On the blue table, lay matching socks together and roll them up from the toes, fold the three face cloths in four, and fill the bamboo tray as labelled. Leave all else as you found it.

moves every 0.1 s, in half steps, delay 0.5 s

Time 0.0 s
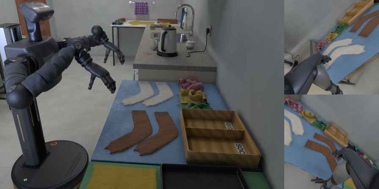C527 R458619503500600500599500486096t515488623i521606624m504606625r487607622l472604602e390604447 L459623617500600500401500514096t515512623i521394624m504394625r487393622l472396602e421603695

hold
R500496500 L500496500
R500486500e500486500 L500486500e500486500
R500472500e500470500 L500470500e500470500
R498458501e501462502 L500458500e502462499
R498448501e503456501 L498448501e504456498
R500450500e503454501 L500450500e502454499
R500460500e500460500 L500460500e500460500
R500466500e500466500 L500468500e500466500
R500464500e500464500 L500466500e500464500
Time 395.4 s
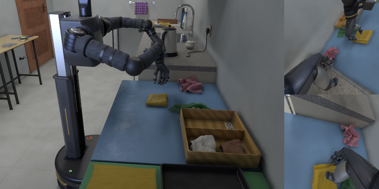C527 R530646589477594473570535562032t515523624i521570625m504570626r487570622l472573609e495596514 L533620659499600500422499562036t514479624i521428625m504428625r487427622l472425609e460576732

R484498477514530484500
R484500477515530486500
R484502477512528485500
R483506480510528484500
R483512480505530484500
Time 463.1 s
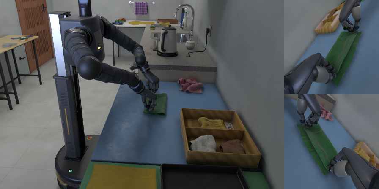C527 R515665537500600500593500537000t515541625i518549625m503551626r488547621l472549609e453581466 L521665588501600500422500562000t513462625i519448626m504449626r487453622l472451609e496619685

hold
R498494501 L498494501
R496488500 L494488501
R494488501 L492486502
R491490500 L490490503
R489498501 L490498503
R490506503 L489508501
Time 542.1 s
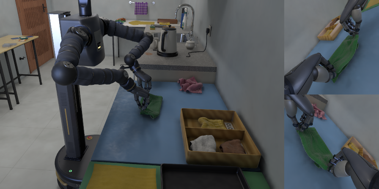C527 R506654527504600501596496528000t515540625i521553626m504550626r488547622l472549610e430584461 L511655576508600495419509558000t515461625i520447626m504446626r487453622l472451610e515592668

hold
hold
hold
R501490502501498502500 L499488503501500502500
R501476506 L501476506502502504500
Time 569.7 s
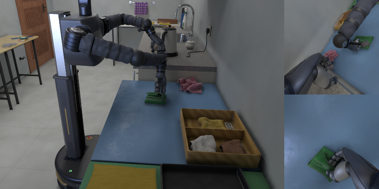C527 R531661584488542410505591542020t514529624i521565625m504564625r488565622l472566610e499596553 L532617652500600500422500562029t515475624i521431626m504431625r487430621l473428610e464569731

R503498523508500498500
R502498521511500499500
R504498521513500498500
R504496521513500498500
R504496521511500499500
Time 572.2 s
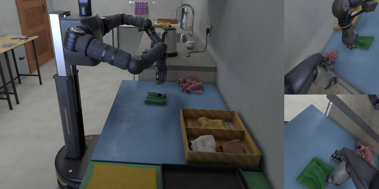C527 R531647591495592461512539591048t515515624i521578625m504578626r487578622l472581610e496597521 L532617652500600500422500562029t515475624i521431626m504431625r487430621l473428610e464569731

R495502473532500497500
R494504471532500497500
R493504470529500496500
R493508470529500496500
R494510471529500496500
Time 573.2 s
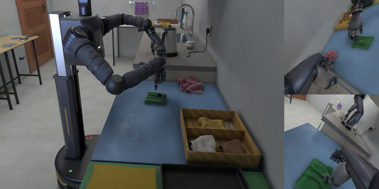C527 R529647578502598518513482598057t515511624i521583625m504583625r487583622l472586610e473612492 L532617652500600500422500562029t515475624i521431626m504431625r487430621l473428610e464569731

R498550501504500500500e490518507
R501548502
R501536502
R498520501
hold
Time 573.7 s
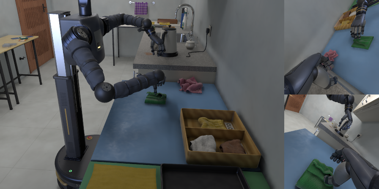C527 R528653576505593537512463592057t515511624i521583625m504583625r487583622l472586610e462620490 L532617651500600500422500562029t515475624i521431626m504431625r487430621l473428610e464569731

R500500500
hold
hold
hold
R500502500
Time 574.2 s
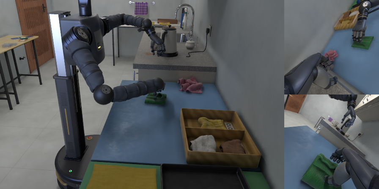C527 R528661576505593537512463592057t515511624i521583625m504583625r487583622l472586610e461622491 L532617652500600500422500562029t515475624i521431626m504431625r487430621l473428610e464569731

R501506502
R499506503502500499500
R500506504
R501504506
R500502509
R501500511
R502500513
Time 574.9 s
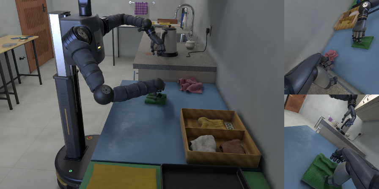C527 R529662576505593537512462592057t515511624i521583625m504583625r487583622l472586610e461623492 L532617652500600500422500562029t515475624i521431626m504431625r487430621l473428610e465569731

R502500513
R501500511
R502500508
R502498508
R502496508
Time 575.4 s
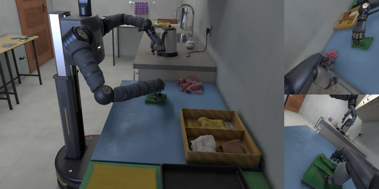C527 R529662579505593537512462592058t515510624i521583625m504583625r487583622l472586610e462623493 L532617652500600500422500562029t515475624i521431626m504431625r487430621l473428610e465569731

R502494508
R502494508
R501496506
R500498504
hold
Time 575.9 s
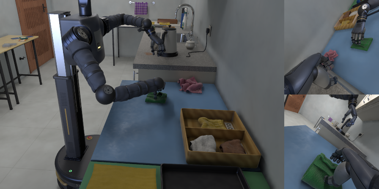C527 R529662581505593537512462592058t515510624i521583625m504583625r487583622l472586610e463623495 L532617652500600500422500562029t515475624i521431626m504431625r487430621l473428610e465569731

hold
hold
R500488500498500501500t500503500i500499500m500499500r500494500l501494500
R499478498496500500500t500510499i500495500m500497499
R498472496494500501500t500504500i500496500m500497500r500497500l500499500
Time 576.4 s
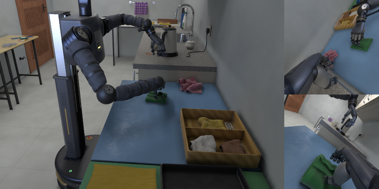C527 R530661583505593537512462592058t515510624i521583625m504583625r487583622l472586610e464623495 L532617652500600500422500562029t515475624i521431626m504431625r487430621l473428610e464569731

R498472496492500502500t500505500i500497500m500498500r500497500l500497500
R498478492491500500500t501513499i500493500m500495500r500496500l500496500
R498492487491500500500t500504500i500495500m500495500r500494500l500497499
R496498479492500502500t500503500i500496500m500495500l500498499
R495502473490500503500i500497500m500495500l500497500
R493504465489500501500i500499500m500499500
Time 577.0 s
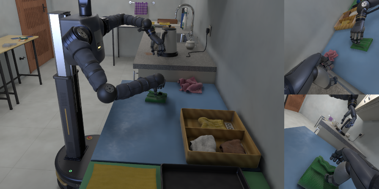C527 R529656582504594534512466593048t515516624i521579625m504581625r487578622l473581610e466620494 L532617652500600500422500562029t515475624i521431626m504431625r487430621l473428610e464569731

R492506462491500500500t501512498i500494499m500497499e490482476
R492506466494500501500t499500500i500499500m500498500l500499500
R495504473494500501500t500507499i500496500m500497500
R497504486t499494501i500502501m500499501
hold
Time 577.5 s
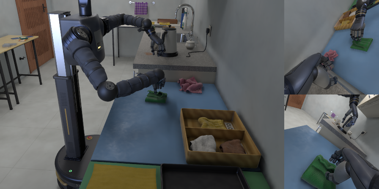C527 R528655577503597526513474596036t515522624i521573625m504574625r487572622l473576609e466617490 L532617652500600500422500562029t515475624i521431626m504431625r487430621l473428610e464569731

R500500500
hold
hold
hold
R498506501
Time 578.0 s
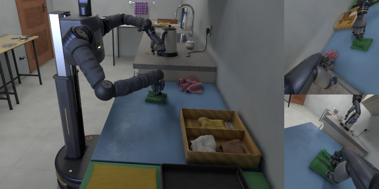C527 R527656569503598520513479597029t515526624i521570625m504571625r487572622l473574609e464614486 L532617652500600500422500562029t515475624i521431626m504431625r487430621l473428610e464569731

R496512502
R496518502498500501500
R496522502
R496526500498500501500
R497526499
R498526501
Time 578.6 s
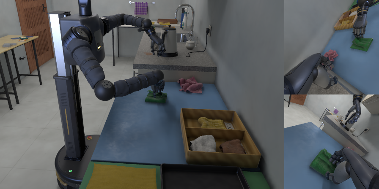C527 R527657570503598521513479597034t515523624i521571626m504571626r487572622l473574609e464615487 L532617652500600500422500562029t515475624i521431626m504431625r487430621l473428610e464569731

R498524501
R500520500
R500514500
R500508500
Rr500500499
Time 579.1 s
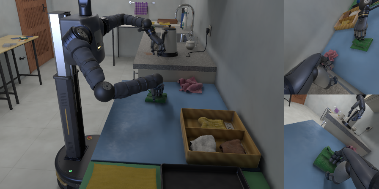C527 R526665570502598519513481597034t515523624i521571626m504571626r487572622l473574609e463617488 L532617652500600500422500562029t515475624i521431626m504431625r487430621l473428610e464569731

hold
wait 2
R500504500
R500506500
Rr500499501
hold
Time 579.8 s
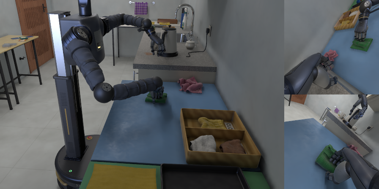C527 R526667570503598520513480597034t515523624i521571626m504571625r488572621l473574609e463618489 L532617652500600500422500562029t515475624i521431626m504431625r487430621l473428610e465569731

hold
R499506498i500500499
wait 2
Rr500501500
Rm500501499
Rt500503500i500498501m500498500r500497500l500497500
R499506498503500501500r500497500
R499504498505500502500t500504500i500497500m500496500r500495500l500495500
R500504496507500501500t500504500i500495500m500496500l500496500
R500506496507500501500t500504500i500495500m500496500r500494500l500495500
R500506496509500500500t500504500m500496500r500495500l500496500
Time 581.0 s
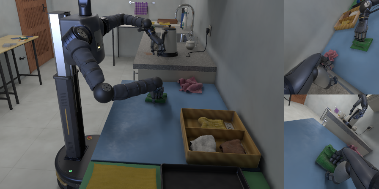C527 R526667570503598520513480597033t515523624i521571625m504571625r488571622l473574609e462619489 L532617652500600500422500562029t515475624i521431626m504431625r487430621l473428610e464569731

R498506496508500498500t500504500i500494500m500496500r500494500l500495500
R498506496506500499500t500504500i500494500m500496500r500494499l500495500
R500504496507500501500t500504500i500494499m500496500r500493499l500495500
R501506497507500501500t500505500i500492499m500495500r500493499l500495500
R499506498t500505500m500495500l500494500
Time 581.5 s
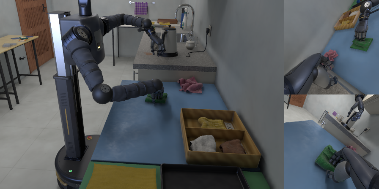C527 R526667570503596527512472595023t515529624i521567626m504566625r487566622l473567609e460620489 L532617652500600500422500562029t515475624i521431626m504431625r487430621l473428610e464569731

Rt500506500m500495500r500494500l500494500
Rt500502499i500493499m500495500r500494500l500494500
Ri500493500m500494500r501493499l500494500
Ri499492499m500493499r501497499l500494500
Ri499491499m500493499
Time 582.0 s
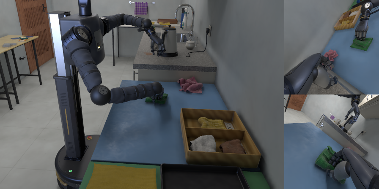C527 R526667570504594533512466593015t515531625i521561626m504561625r487560622l472559609e458622489 L532617652500600500422500562029t515475624i521431626m504431625r487430621l473428610e464569731

Ri500495499m500492499
R500506496t500511497i500492497m501496498r500498499
Rt501520494i499488495m501494496r500497499
Rt502528491i499486494m501492496r500496498
hold
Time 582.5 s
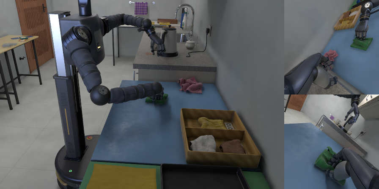C527 R526667570504594534512466593012t515529625i521556627m504556627r488556622l472550610e458622489 L532617652500600500422500562029t515475624i521431626m504431625r487430621l473428610e464569731

R499506498
Rt500525491i497486494m500493497
Rm500492497
R499506498t500524491
hold
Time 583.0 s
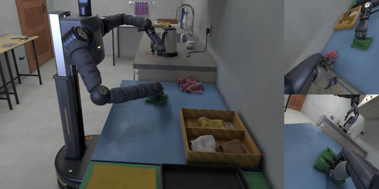C527 R526667570504594533512466593004t517533625i523552626m504553626r487554621l472549610e458622489 L532617652500600500422500562029t515475624i521431626m504431625r487430621l473428610e464569731

hold
R501492502
R501482502498502501500
R502468504496502500500
R502452508
R501446511496502502500
R503446510494504501500
